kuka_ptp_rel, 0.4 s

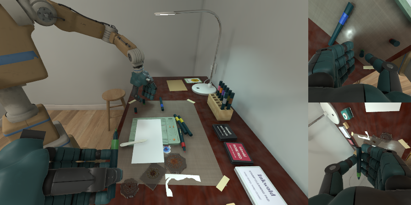R joints 58 -3 41 55 -67 157, 714 144 204, 21 80 -56, -77 -23 -60, 10, tips 0 -21 180, 43 15 183, 14 15 183, -14 15 183, -43 15 183. L joints -19 70 106 59 -78 101, 294 584 55, 0 12 -99, -1 -99 -12, 34, tips 0 31 180, 43 -29 183, 14 -29 183, -14 -29 183, -43 -29 183. Torso joints 545. Camera 909 108 485, -63 58 -52, 69 73 -2

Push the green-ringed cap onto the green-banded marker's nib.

R: GRIP(0.0)
L: PTP_REL {A1 1.28, A2 -4.31, A3 -1.99, A4 -3.50, A5 -1.08, A6 -2.15}
L: GRIP(28.9)
L: SET_thumb({thumb_x 0.0, thumb_y 3.0, thumb_z 1.2})
L: SET_index({index_x 0.0, index_y 0.2, index_z 0.7})
L: SET_middle({middle_x 0.0, middle_y 0.2, middle_z 0.7})
L: SET_ring({ring_x 0.0, ring_y 0.2, ring_z 0.7})
L: SET_little({little_x 0.0, little_y 0.2, little_z 0.7})
